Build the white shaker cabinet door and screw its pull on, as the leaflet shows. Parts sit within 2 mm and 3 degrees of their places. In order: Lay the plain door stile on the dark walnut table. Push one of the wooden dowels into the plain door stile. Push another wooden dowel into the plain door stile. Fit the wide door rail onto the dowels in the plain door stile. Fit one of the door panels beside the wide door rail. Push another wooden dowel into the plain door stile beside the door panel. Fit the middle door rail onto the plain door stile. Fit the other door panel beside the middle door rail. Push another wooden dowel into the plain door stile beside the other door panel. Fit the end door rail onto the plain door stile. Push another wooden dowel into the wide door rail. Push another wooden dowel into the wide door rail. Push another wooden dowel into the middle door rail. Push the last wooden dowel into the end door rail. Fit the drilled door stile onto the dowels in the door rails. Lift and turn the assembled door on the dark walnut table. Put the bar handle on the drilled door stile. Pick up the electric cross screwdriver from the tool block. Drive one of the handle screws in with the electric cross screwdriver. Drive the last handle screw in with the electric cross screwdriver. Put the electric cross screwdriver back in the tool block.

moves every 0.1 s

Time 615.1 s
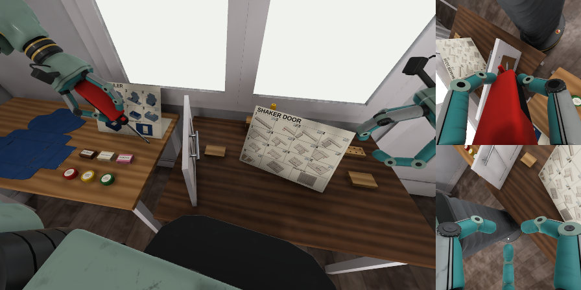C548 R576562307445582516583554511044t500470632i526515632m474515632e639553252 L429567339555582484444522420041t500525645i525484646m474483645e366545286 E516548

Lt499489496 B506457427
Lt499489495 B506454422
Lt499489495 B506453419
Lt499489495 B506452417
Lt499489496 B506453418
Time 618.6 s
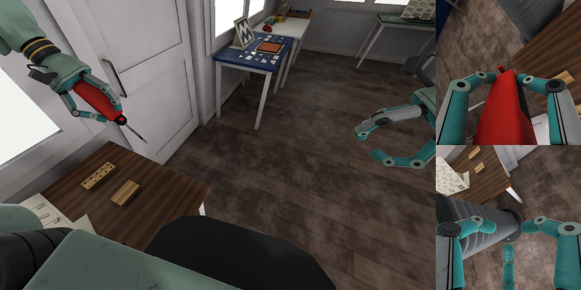C548 R574562307445582516583554512044t500470632i526515632m474515632e640553250 L427567339555582484444522420041t500525645i525483646m474483645e368546289 E516548

Lt499490496
Lt499490496
Lt499490496
Lt499490496
Lt499490496
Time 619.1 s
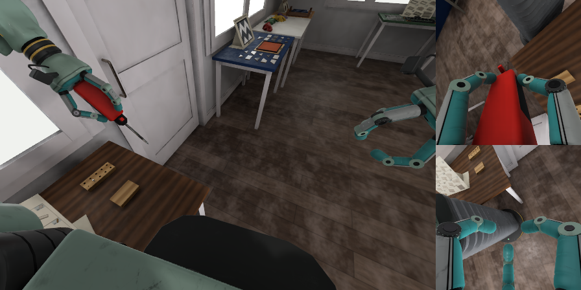C548 R574562307445582516583554511044t500470632i526515632m474515632e640553249 L427567339555582484444522420041t500525645i525483646m474483645e368546289 E516548

Lt499490496
Lt499490496
Lt499490496
Lt499490496
L495502499501500501500t499490496
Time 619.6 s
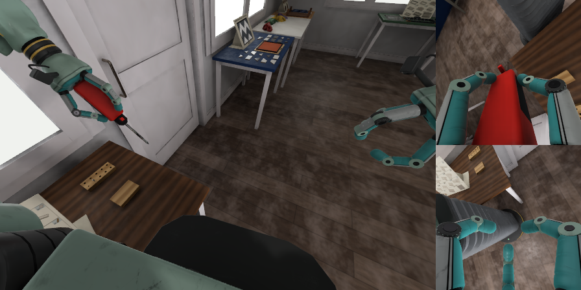C548 R574562307445582516583554511044t500470632i526515632m474515632e640553249 L427567339555582484444522420041t500525645i525483646m474483645e368546289 E516548

L487509499501500503500t499490496
L473522500502500506500t499490496
L460535502503500509500t499490496
L449545504504500512500t499490496
L443550504504500513500t499490496
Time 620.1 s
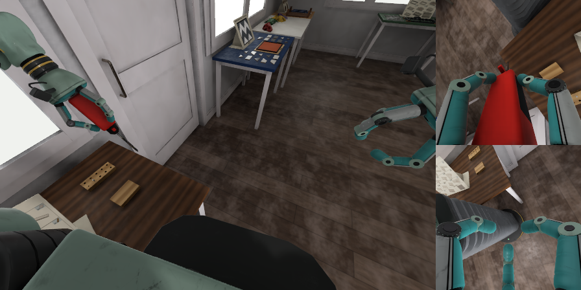C548 R574562307445582516583554511044t500470632i526515632m474515632e640553249 L414579340547587487442519421041t500525645i525483646m474483645e366548285 E516548

L441552504504501514500t499490496
L440553504504501515500t499490496
L440553504504501515500t499490496
L440553504504500515500t499490496
L440553504505500515500t499490496
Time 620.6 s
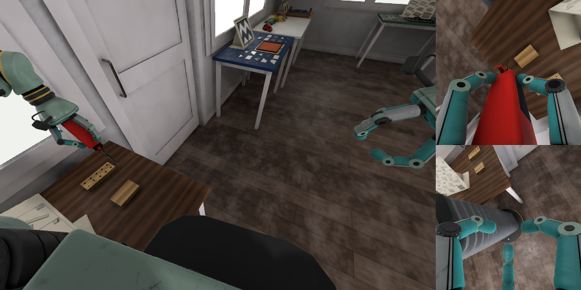C548 R574562307445582516583554511044t500470632i526515632m474515632e640553249 L390601343530595491438512422041t500525645i525483646m474483645e363552279 E516548

L439553504505500515500t499490496
L439554504505501514500t499490496
L439554504505501514500t499490496
L440553504504501514500t499490497
L442552504504500514500t499490497
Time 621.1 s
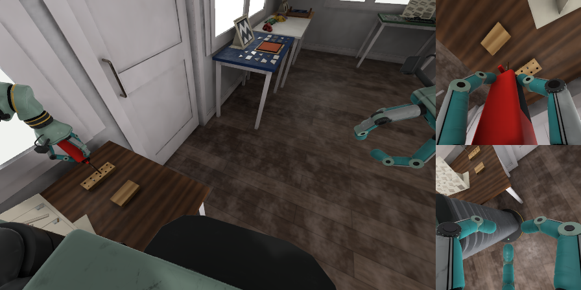C548 R575562307445582516583554511044t500470632i526515632m474515632e640553250 L366624345511599496436504423041t500525646i525483646m474483645e363553277 E516548

L449545503504500513500t499490496
L458536503504500511500t499490496
L472523502503500508500t499490496
L485511500t499490496
Lt499490496
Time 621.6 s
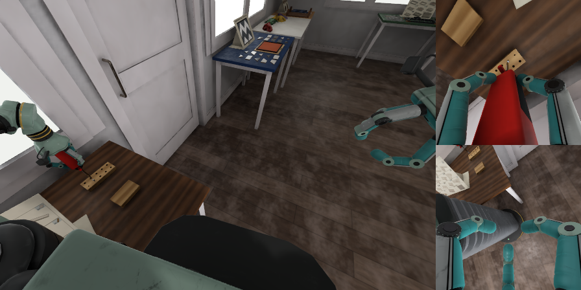C548 R575562307445582516583554511044t500470632i526515632m474515632e640553249 L352636346500600499436499423041t500525646i525483646m474483645e364555280 E516548

Lt499490496
Lt499490496
Lt499490496
Lt499490496
Lt499490496
L501497500t499490496
Lt499490496
L502497500t499490496
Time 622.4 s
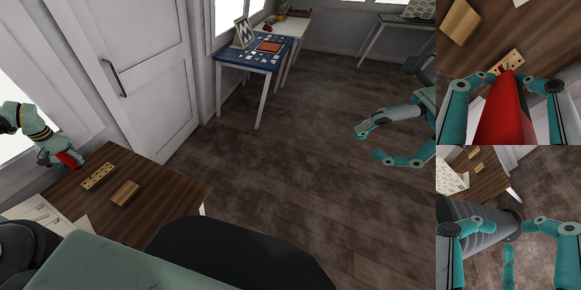C548 R575562307445582516583554511044t500470632i526515632m474515632e640553249 L351636346499600500436499423041t500525646i525483646m474483645e364555280 E516548

Lt499490496
Lt499490496
Lt499490496
Lt499490496
Lt499490496
L500500498t499490496
L500502498t499490496
L500504498501500500500t499490496
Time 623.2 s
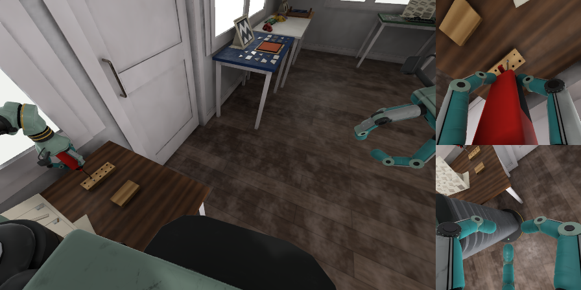C548 R575562307445582516583554511044t500470632i526515632m474515632e640553249 L351637347499600500436499423041t500525646i526483646m474483645e364555281 E516548

L500504498t499490496
L500504498t499490496
L501503498t499490496
L501502499t499490496
Lt499490496
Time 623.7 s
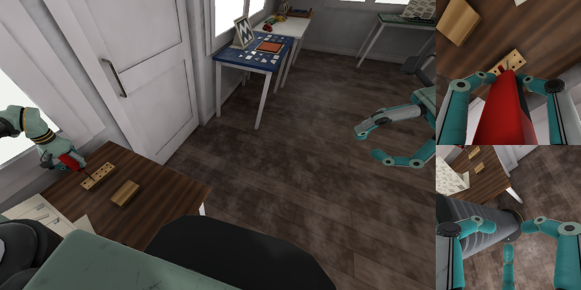C548 R575562307445582516583554511044t500470632i526515632m474515632e640553249 L351640346499600500436500423041t500525646i526483646m474483645e364555281 E516548

L501500499t499490496
Lt499490496
L501501498t499490496
L500501498t499490496
Lt499490496
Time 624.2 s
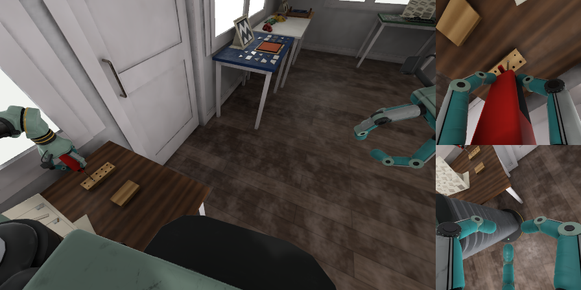C548 R574562307444582516583554511044t500470632i526515632m474515632e640553250 L351640347499600501436500423041t500524646i525483646m474483645e364555282 E516548

L500501499t499490496
Lt499490496
Lt499491496
Lt499490496
Lt499491496
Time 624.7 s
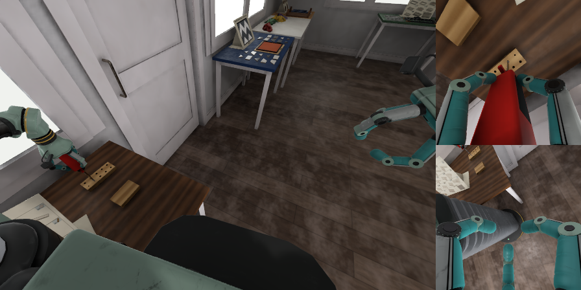C548 R574562307445582516583554511044t500470632i526515632m474515632e640553250 L351640347499600500436500423041t500524645i525483646m474483645e364555282 E516548

Lt499490496m533508484
Lt499490496
Lt499491496
Lt499491497
Lt499491497
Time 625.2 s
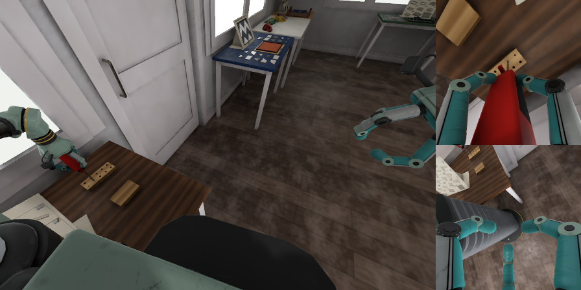C548 R574562307445582516583554511044t500470632i526515632m474515632e640553250 L351640347499600500436500423041t500525645i526483646m474483645e364555282 E516548

Lt499491497
Lt499490496
Lt499490496
Lt499490496
L501496499t499491496
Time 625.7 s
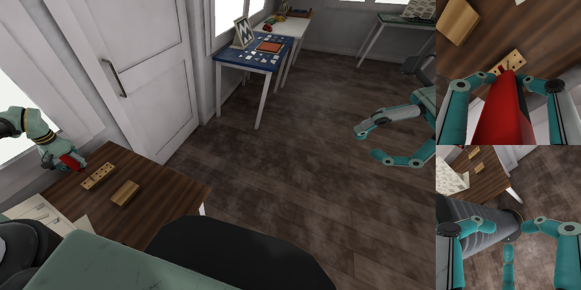C548 R574562307445582516583554511044t500470632i526515632m474515632e640553250 L351640347499600500436500423041t500524645i525483646m474483645e364555282 E516548

L501494499t499491496
L501492500t499491496
L501489500t499490496
L502486500t499490496
L502483499t499490496
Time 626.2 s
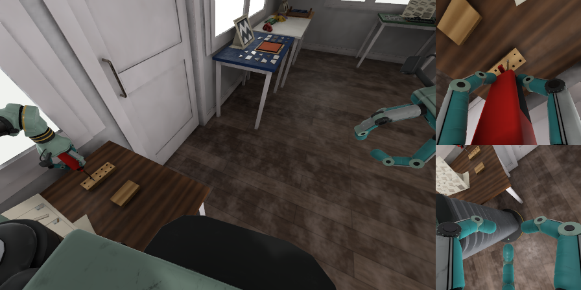C548 R575562307445582516583554511044t500470632i526515632m474515632e640553249 L352638347499600500436500423041t500525645i526483646m474483645e364555281 E516548

L502481498t499490496
L501480498t499491496
L501480499t499491496
L501482499t499490496
L501487499t499490496
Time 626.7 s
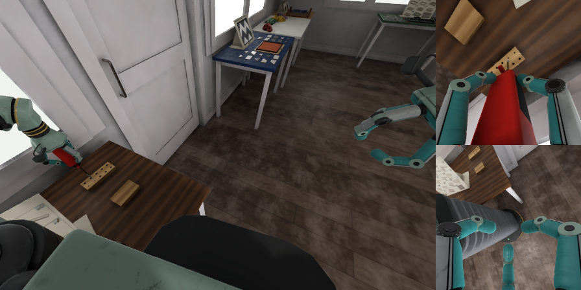C548 R575562307445582516583554511044t500470632i526515632m474515632e640553249 L352632347499600501436500423041t500525645i526483646m474483645e364554279 E516548

Lt499491496
Lt499491496
Lt499491496
Lt499491496
Lt499491497
L508493498499500497500t499491497
L518487498498500493500t499491497
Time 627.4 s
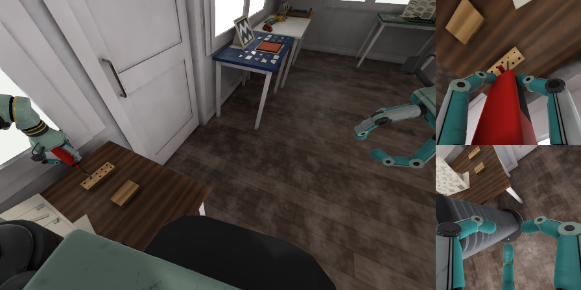C548 R575562307445582516583554511044t500470632i526515632m474515632e640553249 L352631347500600500436500423041t500525645i526483646m474483645e364554279 E516548

L534477497497500486500t499490496
L548469497497500480500t499490496m533509484
L559463496496500476500t499490496
L565459495495500473500t499490496
L568458495495500471500t499490496
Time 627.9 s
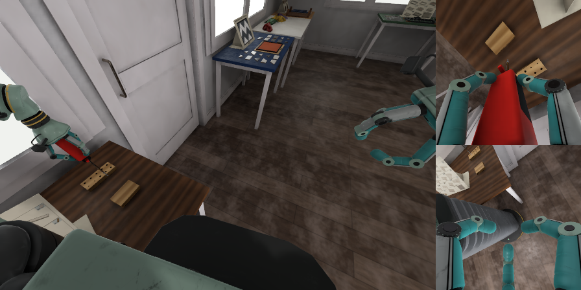C548 R575562307445582516583554511044t500470632i526515632m474515632e640553249 L370620346524597496437512423041t500525646i525483646m474483645e363553279 E516548

L569458496495500470500t499490496
L569458496495500470500t499490496
L569458495495501470500t499490496
L569458495495501470500t499490496m533508484
L570459495494501470500t499490496
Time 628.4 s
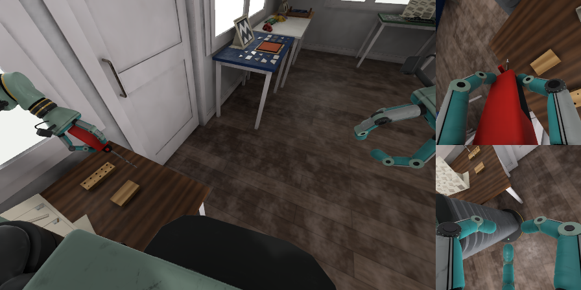C548 R575562307445582516583554511044t500470632i526515632m474515632e640553249 L398604345560579490446531422041t500525646i525484646m474483645e364553280 E516548

L570459495494500470500t499490496
L570459495494500471500t499490496
L570459495495500471500t499490496
L570460495495500471500t499490496
L571460495495499470500t499490496
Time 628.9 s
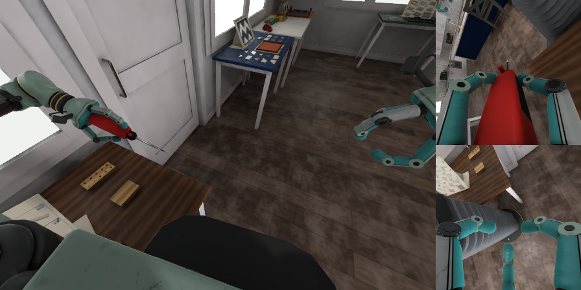C548 R574562307445582516583554511044t500470632i526515632m474515632e640553249 L426588343586549484460544419041t500525646i525484646m474483645e365553283 E516548

L571460495494499470500t499490496
Re500500502 L570461495494499470500t499490496e508502517
L568462495494500472500t499490496e509502521
L559467496495500476500t499490496e509503520
L548474496497499480500t499490496e508503518
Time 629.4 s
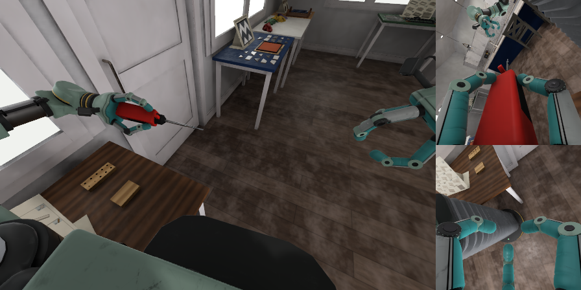C548 R574563307445582516583554511044t500470632i526515632m474515632e640554249 L453574342598512482478549416041t500525646i525484646m474483645e367554288 E516548

L531483497498499487500t499490496
Lt499490496
Lt499490496
L502497498t499490496
Lt499490496
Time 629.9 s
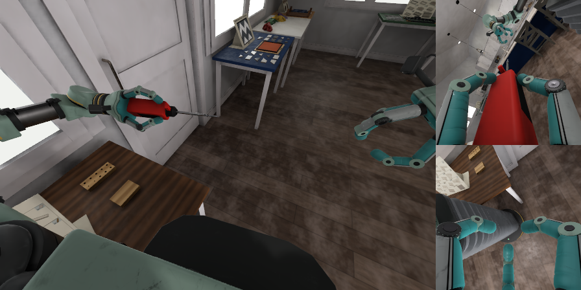C548 R574562307445582516583554511044t500470632i526515632m474515632e640554250 L460569342598500482485550415041t500525646i525484646m474483645e369554291 E516548

Lt499490496
Lt499490496 B499500502
Lt499490496 B495501508
Lt499490496 B489502520
Lt499490496 B482502532
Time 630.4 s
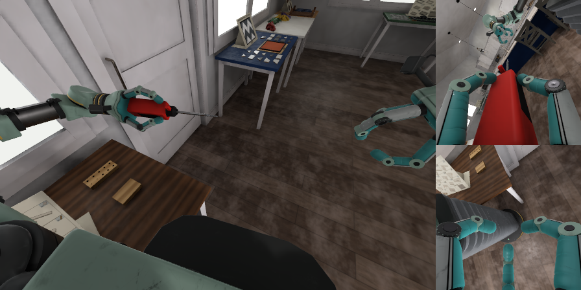C548 R574562307444582516583555511044t500470632i526515632m474515632e638554249 L460569341598501482484550415041t500525646i525484646m474483645e367554288 E516548

Lt499490496i468511483 B475503544
Lt499490496 B468504555
Lt499490496 B463504564
Lt499490496 B459504571
Lt499490496 B456504577
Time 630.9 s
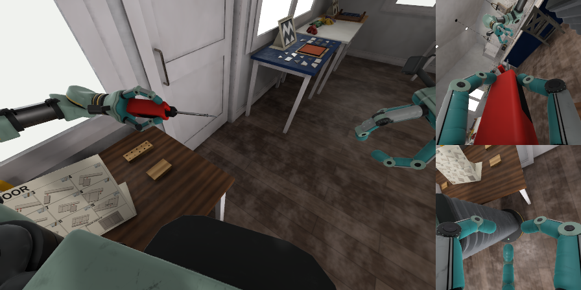C548 R574562306445582516583554511044t500470632i526515632m474515632e640554249 L460568341598500482485550415041t500525646i525484645m474483645e369554290 E516548

Lt499490496 B454504582
Lt499490496 B452504584
Lt499490496 B452504584
Lt499490496 B453504582
Lt499490496 B455504579
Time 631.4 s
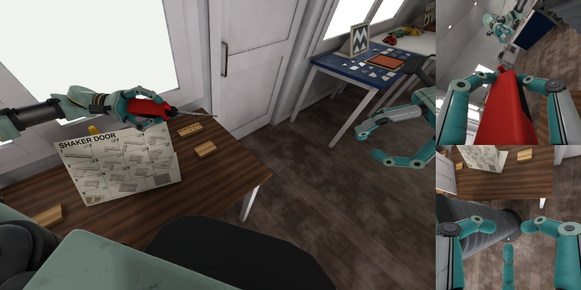C548 R575562307445582516583554511044t500470632i526515632m474515632e640554249 L460569342598500483485550415041t500525646i525484645m474483645e369554291 E516548

Lt499490496 B458504573
Lt499490496 B463504565
Lt499490496 B468504556
Lt499490496 B474503547
Lt499490496 B480502536
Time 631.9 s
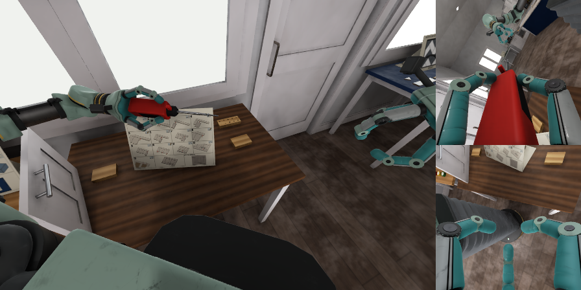C548 R575562308445582516583554511044t500470632i526515632m474515632e639554252 L461569342598500483485550415041t500525646i525484645m474483645e368554289 E516548

Lt499490496 B487501523
Lt499490496 B494501511
Lt499490496 B499503507
Lt499490496 B501509514
Lt499490496 B502515527
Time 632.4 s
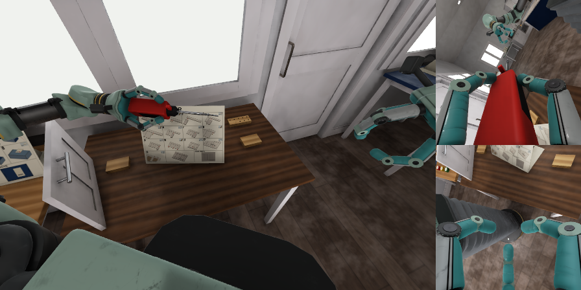C548 R574562308444581516583555511044t500470632i526515632m474515632e638554251 L460568342598501483484550415041t500525646i525484645m474483645e368554292 E516548

Lt499490496 B502522539
Lt499490496 B501528550
Lt499490496 B500534560
Lt499490496 B500538569
Lt499490496m533509484 B501542575
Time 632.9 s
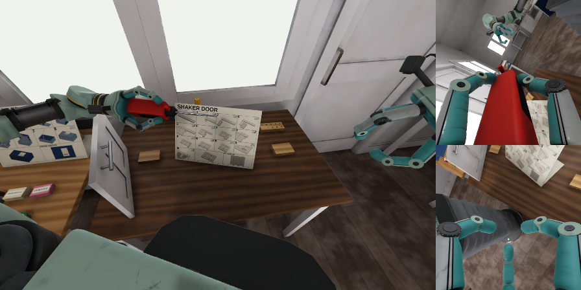C548 R574562307444582516583554512044t500470632i526515632m474515632e636554254 L460569342598501483485550415041t500525646i525484645m474483645e364554288 E516548

Lt499490496 B501545580
Lt499490496 B500546583
Lt499490496 B500546585
Lt499490496 B500546584
Lt499490496 B500545580
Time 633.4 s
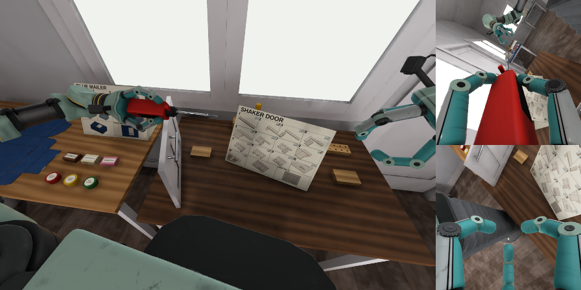C548 R574562307444582516583554511044t500470632i526515632m474515632e636554254 L460569341598500482485550415041t500525646i525484645m474483645e364554287 E516548

Lt499490496 B500542575
Lt499490496 B501538569
Lt499490496 B501533561
Lt499490496 B501528550
Lt499490496 B501522539
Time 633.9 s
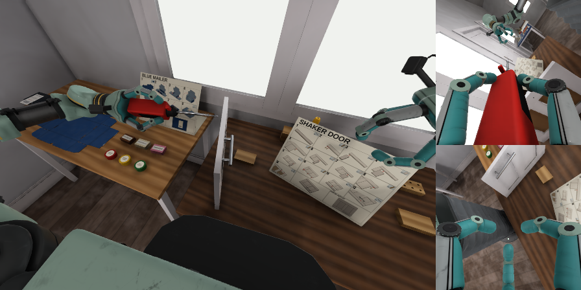C548 R575562307445582516583554511044t500470632i526515632m474515632e641554248 L461569341598500483485550415041t500525646i525484645m474483645e370554290 E516548

Lt499490496 B501515528
Lt499490496 B500508516
Lt499490496
Lt499490496
Lt499490496i468510484
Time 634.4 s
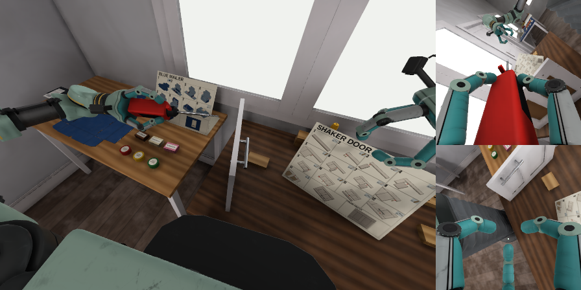C548 R575562307445582516583554511044t500470632i526515632m474515632e640554249 L461568342598500482485550415041t500525646i525484645m474483645e369554291 E516548

Lt499490496
Lt499490496
Lt499490496
Lt499490496
Lt499490496
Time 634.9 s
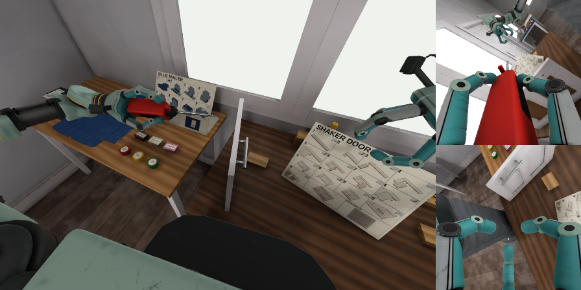C548 R574562307445582516583554511044t500470632i526515632m474515632e640554250 L460569342598500483485550415041t500525646i525484645m474483645e369554291 E516548

Lt499490496
Lt499490496
Lt499490496
Lt499490496
Lt499490496
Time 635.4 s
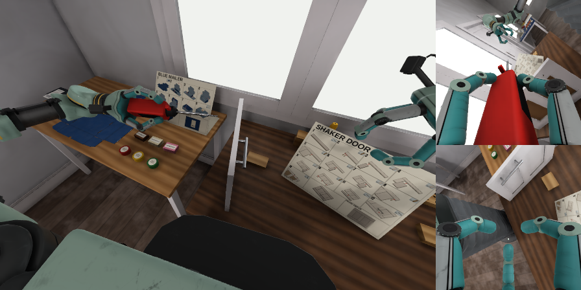C548 R574562307445582516583554511044t500470632i526515632m474515632e639554250 L460569342598500483485550415041t500525646i525484645m474483645e369554291 E516548

R499500499500500501500 L500500499t499490496
R494507505500501504500 L502508503t499490496
R488516513500501509500 L505521509t499490496
R477531525499502517500 L509539518t499490496
R468543536499503523500 L512555526t499490496
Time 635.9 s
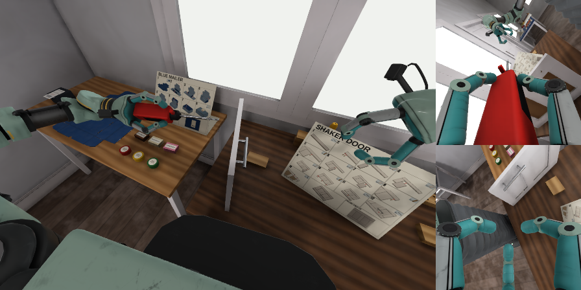C548 R570568312436575516577563510044t500470632i526515632m474515632e639559252 L462576346598500482485550415041t500525646i525484645m474483645e371556295 E516548

R461552544499503528500 L514566531t499490496
R458556547499503530500 L515571534500499500500t499490496
R456558548498503531500 L515572533t499490496
R455559548498503532500 L515569531t499490496
R454560548497503532500 L513559525t499490496
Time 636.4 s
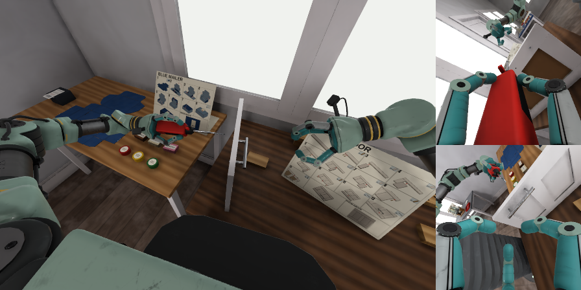C548 R552589331412545516546589505044t500470632i526515632m474515632e629585258 L467604359598500483485550415041t500525646i525484645m474483645e384568309 E516548

R455560548497502532500 L510545520t499490496
R455559547497502531500 L506527512t499490496
R457556545497501530500 L503513505t499490496
R462548538498501525500 Lt499490496
R470536529499501519500 L501499498t499490496
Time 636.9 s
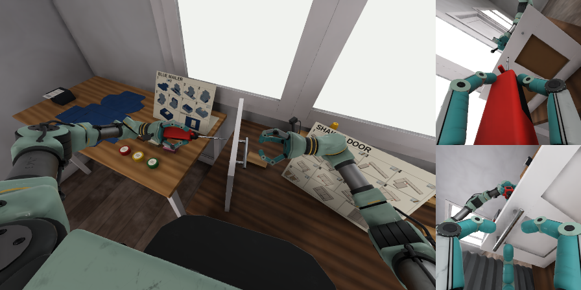C548 R536609347402510516510599501044t500470632i526515632m474515632e605608268 L469614363599500483485550415041t500525646i525484645m474483645e392576315 E516548

R481522517499501512500 Lt499490496
Lt499490496
Lt499490496
Lt499490496
Lt499490496
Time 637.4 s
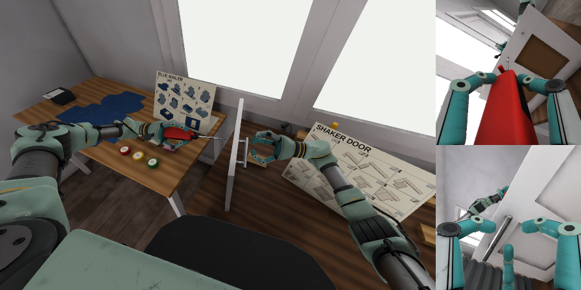C548 R532614352401500517500600500044t500470632i526515632m474515632e597612272 L469614363599500483485550415041t500525646i525484645m474483645e392576315 E516548

Lt499490496
Lt499490496
Lt499490496
R501497499 Lt499490496
Lt499490496
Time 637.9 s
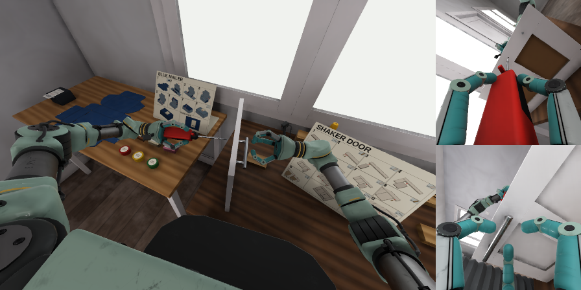C548 R532614352401500517500600500044t500470632i526515632m474515632e597612272 L469614363599500483485550415041t500525646i525484645m474483645e393576315 E516548

Lt499490496
Lt499490496
Lt499490496
Lt499490496
Lt499490496
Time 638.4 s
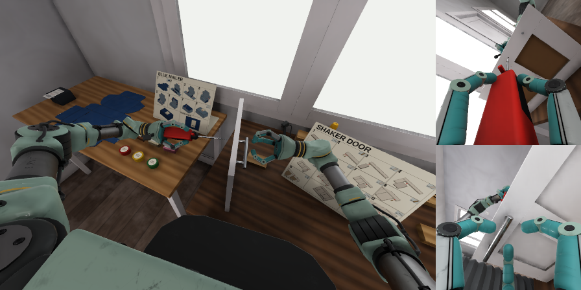C548 R532614353401500517500600500044t500470632i526515632m474515632e597612272 L469614363599500483485550415041t500525646i525484645m474483645e393576315 E516548

R499499498501500500500 L502498498t499490496
R497499498502500500500 L504497498t499490496
R495498498503500499500 L506497497t499490496
R494498498503501499500 L508497497500500501500t499490496
R492498498503501499500 L508497496t499490496
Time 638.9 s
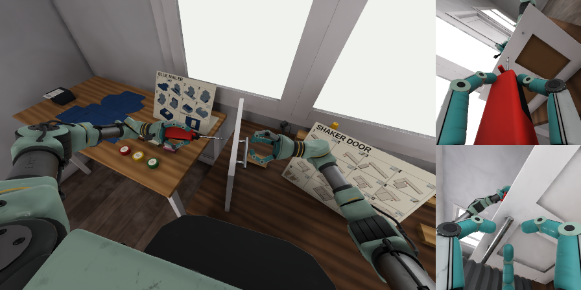C548 R530614353401500517501600502044t500470632i526515632m474515632e597612272 L471614363599500483485550415041t500525646i525484645m474483645e393576315 E516548

R487499499 L508498496501500502500t499490496e503496504
R482498501 L508498496t499490496
R479498502 L508498496t499490496
R481498502 L507497496t499490496
R486497501 Lt499490496
